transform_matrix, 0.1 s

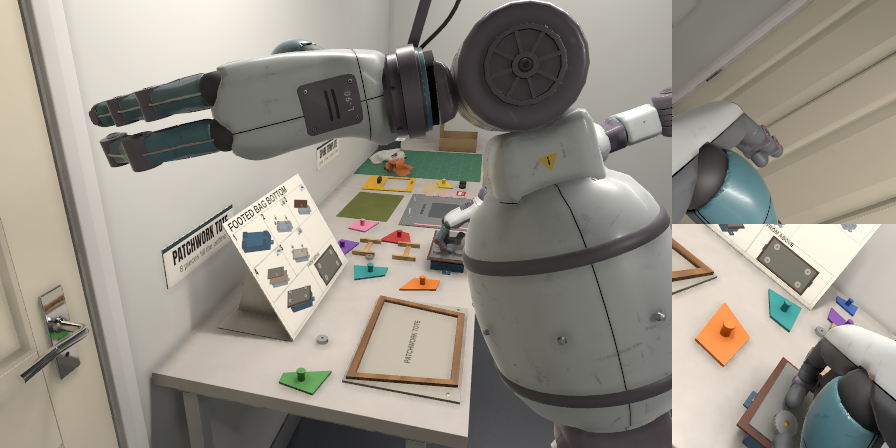R 627 -573 49, -1 -1 -100, 99 13 -1, 15, tips 24 34 133, 26 83 135, 8 54 93. L 839 366 588, 89 -45 -9, -43 -88 19, 119, tips 21 14 152, 30 -130 154, 6 -130 154. Base. Camera 608 736 636, 26 -89 -36, -96 -28 -1
right matrix: -0.127 0.992 -0.006 0.627 0.992 0.127 -0.009 -0.573 -0.008 -0.008 -1.000 0.049; gripper: 0.015; thumb: 0.024 0.034 0.133; index: 0.026 0.083 0.135; middle: 0.008 0.054 0.093
left matrix: 0.166 -0.430 0.887 0.839 0.134 -0.882 -0.452 0.366 0.977 0.194 -0.089 0.588; gripper: 0.119; thumb: 0.021 0.014 0.152; index: 0.030 -0.130 0.154; middle: 0.006 -0.130 0.154
base: 0.000 0.000 0.000

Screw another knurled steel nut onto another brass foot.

right matrix: -0.322 0.947 -0.004 0.628 0.947 0.322 -0.004 -0.572 -0.002 -0.005 -1.000 0.049; thumb: 0.024 0.033 0.133; index: 0.026 0.082 0.135
left thumb: 0.021 0.013 0.152
